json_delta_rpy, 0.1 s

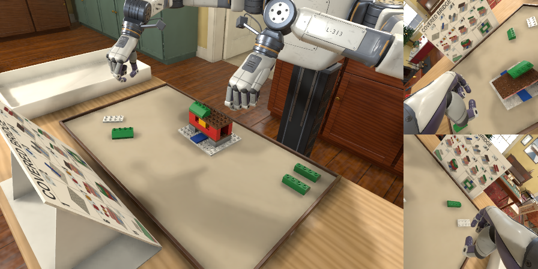R 615 -313 126, -1 0 -100, 95 30 -1, 14, tips 17 26 106, 17 65 108, 6 43 75, -10 40 66, -21 39 60. L 527 97 169, -17 1 -99, -98 7 17, 8, tips 18 -31 107, 18 -64 108, 6 -44 74, -10 -40 66, -22 -39 60. Base. Camera 1034 448 519, -58 -57 -59, -71 70 3

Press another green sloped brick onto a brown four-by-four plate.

{"right": {"position": {"x": 14.9, "y": 13.7, "z": -7.4}, "rotation": {"roll": 0.2, "pitch": 0.0, "yaw": 5.1}, "grip": 0.09, "index": {"index_x": 1.2, "index_y": -1.0, "index_z": 0.2}}, "left": {"position": {"x": -0.3, "y": 21.1, "z": 1.2}, "rotation": {"roll": -0.1, "pitch": -1.0, "yaw": 0.0}}}
